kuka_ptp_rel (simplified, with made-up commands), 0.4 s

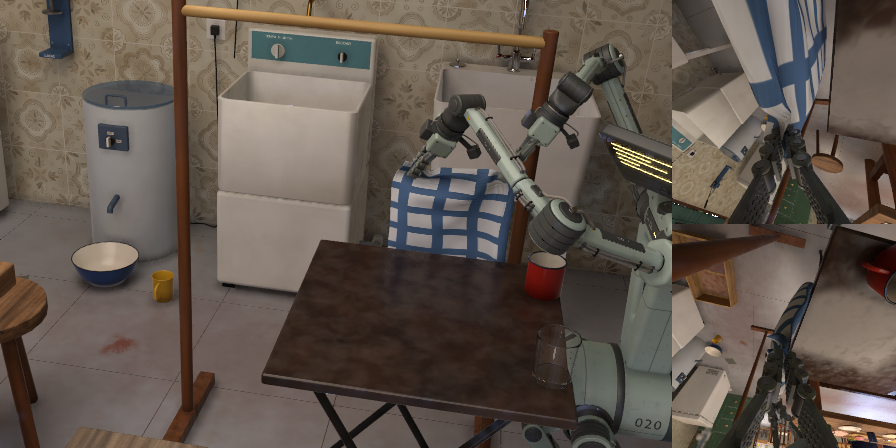R joints 150 22 -103 104 -62 83 -103, 465 -4 980, 49 -1 -87, 0 100 -1, 4. L joints 111 25 -78 74 100 -79 60, 673 5 969, 41 -44 -80, 0 88 -48, 5. Torso joints 134. Camera 584 1843 1664, 13 -90 -42, -98 -17 6

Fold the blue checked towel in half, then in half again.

R: PTP_REL {A1 -3.17, A2 -0.35, A3 -2.29, A4 4.77, A5 -1.87, A6 -4.65, A7 3.94}
R: GRIP(5.5)
L: PTP_REL {A1 -5.32, A2 2.88, A3 -0.52, A4 3.52, A5 0.54, A6 3.08, A7 -1.30}
L: GRIP(6.8)
SET_torso({t1 1.3})
